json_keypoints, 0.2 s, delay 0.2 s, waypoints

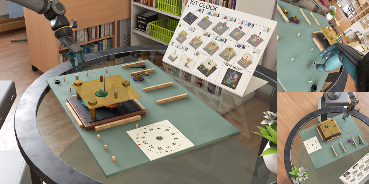R 432 117 86, 0 0 -100, 62 -78 0, 28, tips 13 19 105, 20 59 105, 5 60 105. Base. Camera 575 -1084 649, 7 87 -49, 100 -6 3
{"arm": {"points": [431.7, 116.7, 206.3, 417.4, 135.6, 86.2, 447.1, 98.2, 86.3], "thumb": [12.9, 19.1, 104.7], "index": [19.7, 59.3, 105.4], "middle": [4.9, 59.5, 105.3]}, "base": [0.0, 0.0, 0.000]}

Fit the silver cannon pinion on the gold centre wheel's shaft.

{"arm": {"points": [431.1, 117.1, 198.1, 416.4, 135.4, 78.1, 445.6, 98.4, 78.1], "thumb": [13.1, 19.5, 104.7], "index": [20.6, 58.9, 105.4], "middle": [4.9, 59.1, 105.3]}, "base": [0.2, 0.0, 0.001]}
